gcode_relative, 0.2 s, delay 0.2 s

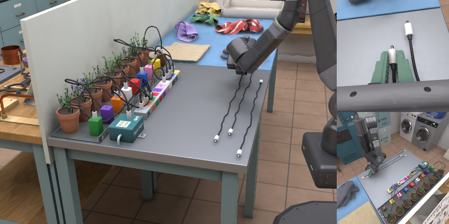R 384 -379 26, -16 -74 -65, -97 23 -2, 12. Base. Camera 535 1300 640, 9 -90 -43, -100 -9 -3

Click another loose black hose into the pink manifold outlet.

G91 G1 X18.3 Y14.0 Z9.6 A4.3 B-5.2 C-4.8 S0.4
